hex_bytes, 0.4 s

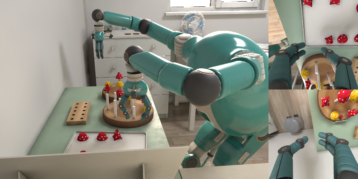R -210 325 1395, 1 100 0, -3 0 -100, 28, tips 0 -23 146, 12 22 146, -12 22 146. L -1 420 784, 0 100 0, -99 0 11, 42, tips 0 30 145, 12 -29 147, -12 -29 146. Base. Camera 528, -1 37 93, 100 1 0

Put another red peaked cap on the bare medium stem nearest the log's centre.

800800800800800800C76800800800800800800800800800CF87159B680B7F9690A9C800800800800800800800800800800800800
